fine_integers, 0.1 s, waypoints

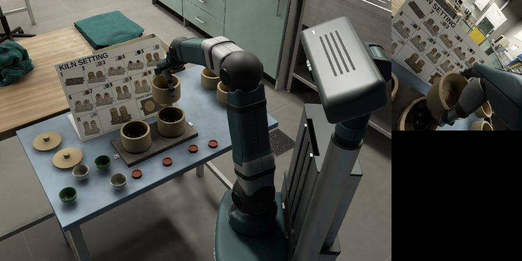R 368 -471 194, 0 -1 -100, 53 -85 1, 96, tips 15 -9 123, 21 110 122, 4 106 125. Base. Camera 156 680 1006, 7 -75 -66, -100 -9 0
36849,-47149,19366,30106,8635,-30,9600,1542,-911,12323,2112,10974,12158,431,10644,12457,0,0,0

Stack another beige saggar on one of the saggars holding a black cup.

44829,-35388,19366,28924,12288,-7,8785,1337,1070,12515,2046,8649,12704,427,8902,12569,42,0,-2
